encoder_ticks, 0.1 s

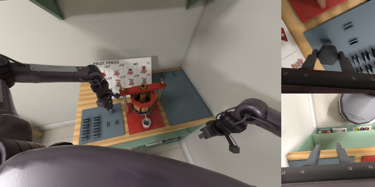R joints 63 76 -86 123 -74 -17 110, 338 -301 129, 0 0 -100, -41 91 0, 40. L joints 94 57 -124 105 -60 -5 40, 423 291 101, 0 0 -100, -99 10 0, 53. Torso joints 829. Base. Head 11 54. Camera 127 14 729, 57 11 -82, 19 -98 0
2769,2910,1069,3443,1203,1852,3301,40,3118,2694,638,3238,1367,1989,2501,53,829,0,0,2048,2176,2667

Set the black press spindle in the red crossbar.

2769,2912,1068,3444,1204,1852,3300,40,3176,2723,673,3287,1291,2013,2538,43,829,0,0,2048,2176,2667
